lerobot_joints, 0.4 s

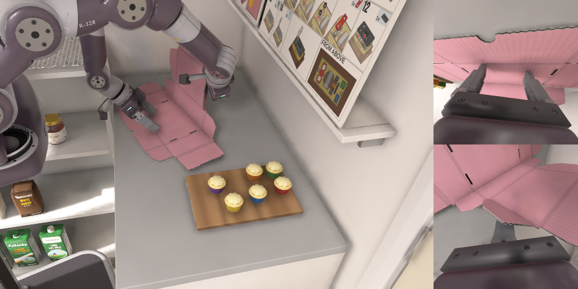R joints 0 44 26 65 61 44 -37, 610 -58 148, 27 61 -75, 5 76 64, 0. L joints -18 34 49 99 3 -43 -2, 461 63 22, 62 -17 -76, 29 96 2, 80. Torso joints 805. Base. Camera 136 -839 683, 42 66 -63, 86 -51 4
{"right_j1.pos": 0.4, "right_j2.pos": 44.4, "right_j3.pos": 26.0, "right_j4.pos": 64.7, "right_j5.pos": 61.1, "right_j6.pos": 44.1, "right_j7.pos": -37.4, "right_grip.pos": 0, "left_j1.pos": -18.4, "left_j2.pos": 34.0, "left_j3.pos": 49.2, "left_j4.pos": 99.1, "left_j5.pos": 2.7, "left_j6.pos": -42.8, "left_j7.pos": -1.8, "left_grip.pos": 86, "t1.pos": 805.0, "forward.pos": 0.0, "left.pos": 0.0, "turn_left.pos": 0.0}

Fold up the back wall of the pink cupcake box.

{"right_j1.pos": -3.6, "right_j2.pos": 35.8, "right_j3.pos": 29.2, "right_j4.pos": 76.1, "right_j5.pos": 51.6, "right_j6.pos": 43.8, "right_j7.pos": -34.3, "right_grip.pos": 0, "left_j1.pos": -17.7, "left_j2.pos": 35.1, "left_j3.pos": 49.1, "left_j4.pos": 98.3, "left_j5.pos": 0.2, "left_j6.pos": -41.9, "left_j7.pos": -0.1, "left_grip.pos": 84, "t1.pos": 804.3, "forward.pos": 0.0, "left.pos": 0.1, "turn_left.pos": 0.0}
